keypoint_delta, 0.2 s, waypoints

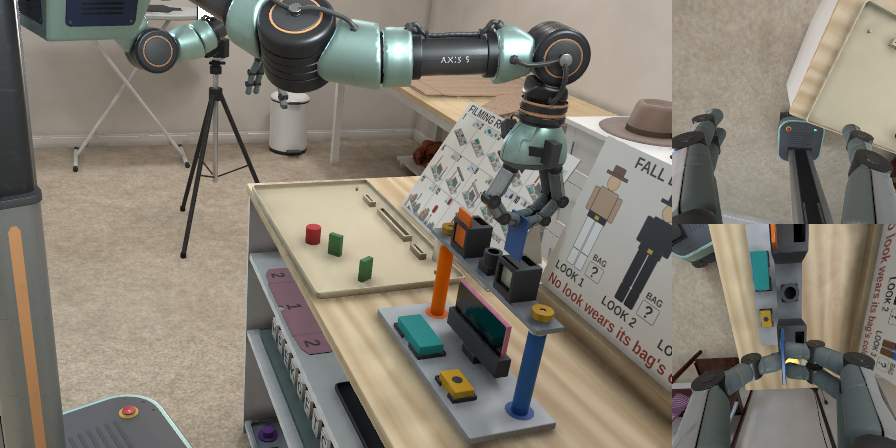R 279 369 857, 0 100 0, 95 0 31, 0, tips 0 -9 129, 12 7 130, -12 7 130. L -139 426 1699, 0 100 0, 60 0 -80, 126, tips 0 75 145, 12 -74 147, -12 -74 147. Base. Camera 643, 3 41 91, 100 -8 0

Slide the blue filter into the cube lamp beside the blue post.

R500501501500499498500499498t500509495i500492495m500491494 L501500500498500498498499498 B500500500
